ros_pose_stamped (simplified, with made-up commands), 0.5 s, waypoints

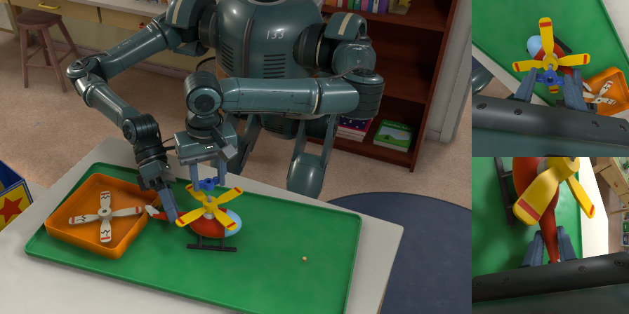R 550 9 58, 46 62 -64, 66 25 71, 22. L 525 86 168, 0 -1 -100, 69 -73 1, 42. Base. Camera 1170 477 848, -69 -35 -64, -43 90 -3
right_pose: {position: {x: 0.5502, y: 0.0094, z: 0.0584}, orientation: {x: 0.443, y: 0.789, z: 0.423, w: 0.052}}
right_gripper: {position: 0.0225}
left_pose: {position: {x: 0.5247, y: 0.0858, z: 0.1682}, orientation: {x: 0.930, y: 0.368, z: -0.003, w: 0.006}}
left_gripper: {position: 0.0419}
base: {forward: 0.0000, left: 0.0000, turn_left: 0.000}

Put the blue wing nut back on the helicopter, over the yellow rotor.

right_pose: {position: {x: 0.5496, y: 0.0089, z: 0.0581}, orientation: {x: 0.445, y: 0.788, z: 0.422, w: 0.051}}
right_gripper: {position: 0.0180}
left_pose: {position: {x: 0.5251, y: 0.0870, z: 0.1556}, orientation: {x: 0.930, y: 0.368, z: -0.003, w: 0.006}}
left_gripper: {position: 0.0389}
base: {forward: 0.0001, left: -0.0001, turn_left: 0.000}
